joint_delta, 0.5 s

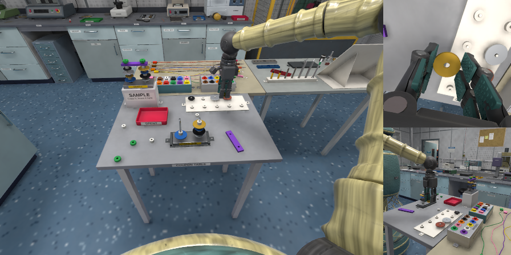R joints 132 42 32 90 -58 -66 -51, 807 -388 135, 1 0 -100, 97 -23 1, 38. Torso joints 521. Camera 130 -24 595, 70 -20 -68, -28 -96 0

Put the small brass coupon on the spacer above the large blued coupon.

R543461514612509525618490
